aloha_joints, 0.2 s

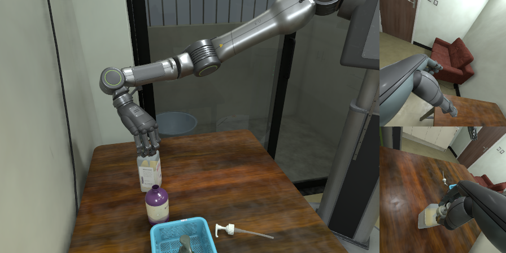R joints 27 54 46 82 -102 -109, 539 -645 169, -1 -1 -100, 7 100 -1, 24, tips 17 35 148, 25 76 150, 5 77 149, -15 70 145, -33 72 130. L joints 10 19 128 2 -77 94, 643 323 328, 71 -47 -52, -51 -85 8, 114, tips 18 13 147, 25 -124 148, 5 -124 149, -15 -125 145, -33 -123 122. Torso joints 820. Camera 1051 -112 647, -72 -50 -48, -56 83 -2
[0.172, 0.334, 2.241, 0.028, -1.343, 1.638, 1.00, 0.018, 0.013, 0.147, 0.025, -0.124, 0.148, 0.005, -0.124, 0.149, -0.015, -0.125, 0.145, -0.033, -0.123, 0.122, 0.478, 0.938, 0.811, 1.435, -1.778, -1.901, 0.21, 0.017, 0.035, 0.148, 0.025, 0.076, 0.150, 0.005, 0.077, 0.149, -0.015, 0.070, 0.145, -0.033, 0.072, 0.130, 0.820]

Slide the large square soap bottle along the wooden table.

[0.176, 0.331, 2.239, 0.025, -1.346, 1.635, 1.00, 0.018, 0.013, 0.147, 0.025, -0.124, 0.148, 0.005, -0.124, 0.149, -0.015, -0.125, 0.145, -0.033, -0.123, 0.122, 0.276, 0.994, 1.061, 1.594, -1.441, -1.436, 0.08, 0.022, 0.068, 0.135, 0.024, 0.056, 0.143, 0.006, 0.067, 0.146, -0.015, 0.070, 0.145, -0.033, 0.072, 0.130, 0.820]
